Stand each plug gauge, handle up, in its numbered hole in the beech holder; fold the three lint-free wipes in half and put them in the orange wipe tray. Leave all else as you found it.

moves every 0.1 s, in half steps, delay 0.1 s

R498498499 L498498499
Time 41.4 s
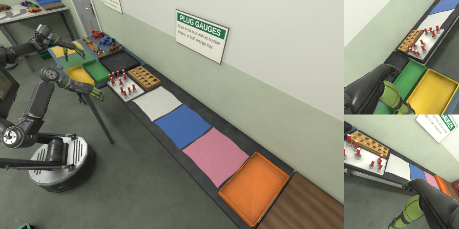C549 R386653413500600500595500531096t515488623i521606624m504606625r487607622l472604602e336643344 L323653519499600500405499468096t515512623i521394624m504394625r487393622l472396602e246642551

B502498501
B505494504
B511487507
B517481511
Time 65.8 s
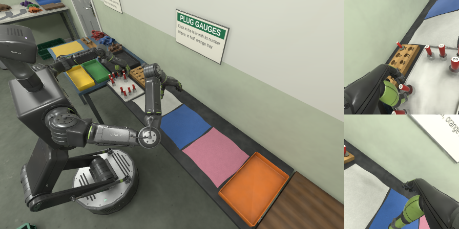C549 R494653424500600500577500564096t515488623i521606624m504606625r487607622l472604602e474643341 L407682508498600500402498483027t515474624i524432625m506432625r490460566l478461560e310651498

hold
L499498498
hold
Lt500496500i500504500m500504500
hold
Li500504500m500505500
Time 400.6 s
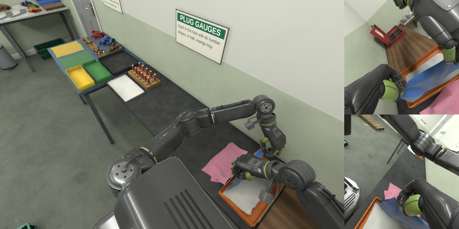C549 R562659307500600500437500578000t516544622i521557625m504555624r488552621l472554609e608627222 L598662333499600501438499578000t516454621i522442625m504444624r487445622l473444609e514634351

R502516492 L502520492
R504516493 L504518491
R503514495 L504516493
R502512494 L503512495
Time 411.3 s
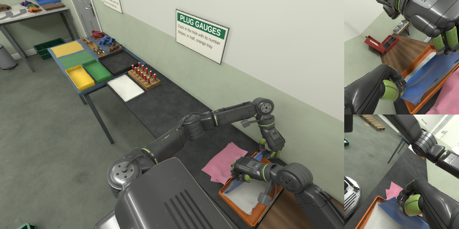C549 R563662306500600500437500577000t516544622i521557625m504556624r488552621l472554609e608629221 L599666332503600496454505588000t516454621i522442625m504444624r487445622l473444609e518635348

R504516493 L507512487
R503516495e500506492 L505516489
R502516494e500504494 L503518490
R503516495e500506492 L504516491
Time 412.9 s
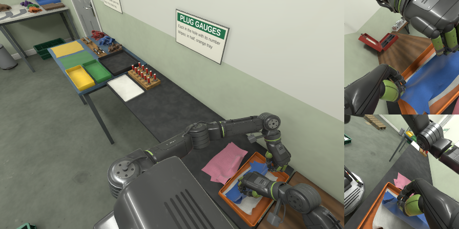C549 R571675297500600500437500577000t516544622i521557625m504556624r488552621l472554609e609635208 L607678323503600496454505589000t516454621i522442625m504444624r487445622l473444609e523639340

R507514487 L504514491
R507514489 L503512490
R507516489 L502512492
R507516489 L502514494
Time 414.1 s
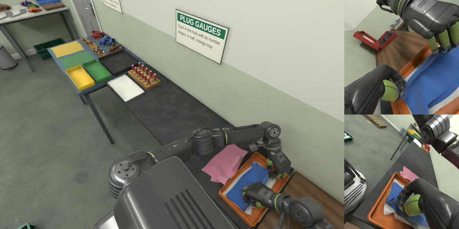C549 R576686291500600500437500577000t516544622i521557625m504556624r488552621l472554609e608640200 L610688319503600496454505589000t516454621i522442625m504444624r487445622l473444609e526642335

R499506498 L498504499e502498501
R499504498e502498499 L496502499e500496506
R499500498 L496500501e499494504
hold
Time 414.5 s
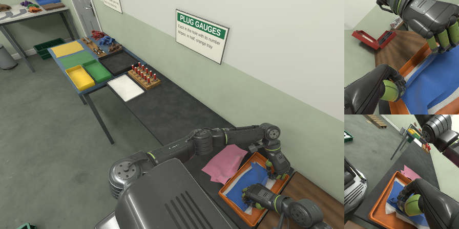C549 R577687290500600500437500577000t516544622i521557625m504556624r488552621l472554609e608641199 L610690318503600496454505589000t516454621i522442625m504444624r487445622l473444609e526643335

hold
hold
hold
R498498499 L499498498498498499500
R499498498 L502498494498496499500
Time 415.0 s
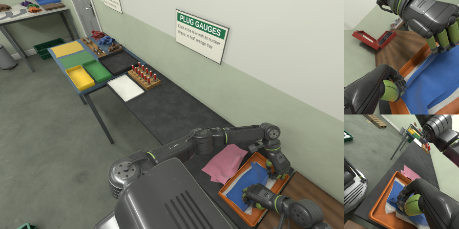C549 R577687290500600500437500577000t516544622i521557625m504556624r488552621l472554609e608640199 L610690319503600496454505589000t516454621i522442625m504444624r487445622l473444609e526642336

R502500494 L503498490500492500500
R504500493 L504498491500492500500
R503500495 L504500493500492500500
R503500495 L504500491500492500500
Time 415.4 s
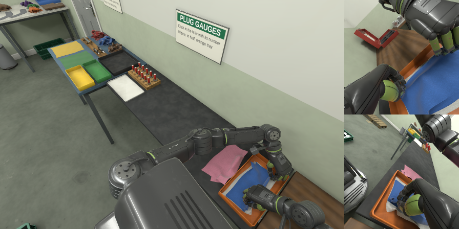C549 R578688289500600500437500577000t516544622i521557625m504556624r488552621l472554609e608640198 L611690317503600495450506586000t516454621i522442625m504444624r487445622l473444609e526643336

R502500494 L502500492500492500500
R501500496 L502500494500494500500
hold
R498498499
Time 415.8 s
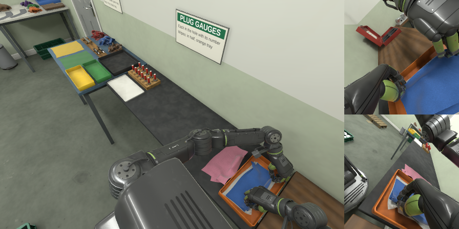C549 R579688288500600500437500577000t516544622i521557625m504555624r488552621l472554609e607640197 L613690315503600495445505583000t516454621i522442625m504444624r487445622l473444609e526643336

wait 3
Rt500503499i500496498m500501500r500504501l500503500 Lt500499499i499504498m500498500r500497500l499497500
Rt499491502i500504500m500507501r500509500l500508500 Lt500511502i499496499m500493501r500491500l500492500
Rt499483502i500510500m500511501r500513500l501510500 Lt499519503i500491500m500490501l500491500
Rt499482502i500511500m500510501r500509499l500508500 Lt500520503i500490501m500491501r500491500l499490500
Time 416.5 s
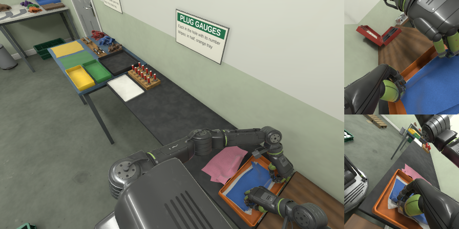C549 R579688288500600500437500577000t516543622i521558625m504557624r488556622l472557609e607640197 L613691315503600495445506583000t515456621i521442624m504442624r487442622l472441609e526644335

Rt500489501i500507500r500508500l500508500 Lt500512502i500494501m500495501r500494500l500493500
Rl500506500 Lt500504501
Lr500498500
hold
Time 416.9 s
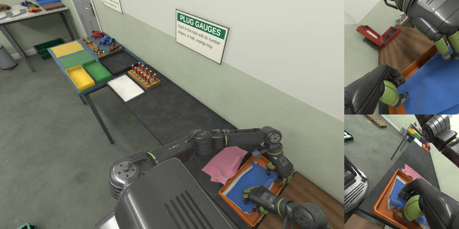C549 R579688288500600500437500577026t515526624i521567625m504567625r488567621l472568609e607640197 L613691315503600495445506583026t515474624i521433625m504433625r487433622l472431609e526644335

Rl500501500
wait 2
R499496498 L499496496
R502494494i500500501 L502492494
R503490495 L502488492e507486496
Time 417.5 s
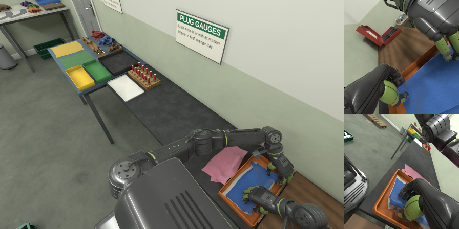C549 R579688287500600500437500577026t515526624i521567625m504567625r488568621l472570609e607640196 L613690315503600495445506583026t515474625i521433625m504433625r487432622l472430609e526643335

R503486495 L502486494e507482498
R503484495 L501484496e505484497
R502484494 L502484494e503484497
R502480492 L502480492e507482496
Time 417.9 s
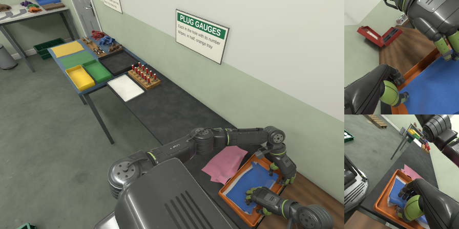C549 R580685286500600500437500577026t515526624i521567626m504567625r488568621l472570609e607639195 L614688314503600496445505583026t515474625i521433625m504433625r487432622l472430609e527640335

R504478493 L502478492e508482494
R504476493 L502476492e508482494
R503474495t500494500i500506500m500506500r500506500l500506500 L502472492t500506500i500494500m500494500r500494500l500494500e508482494
R501472496t500488500i500512500m500512500r500512500l500511500 L501470496t500512500i500488500m500488500r500488500l500489500e505480495
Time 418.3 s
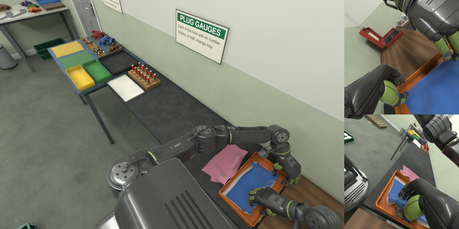C549 R581681284500600500437500577026t515526624i521567626m504567625r488568621l472570609e607637193 L615683312503600496445505583026t515474625i521433625m504433625r487432622l472430609e528636334

R498470499l500510500 L498468499e504472501
R492470506l500507500 L492470506l500493500e498476508
R489472510 L487472509e495482513
R492482508 L490482508e496490507
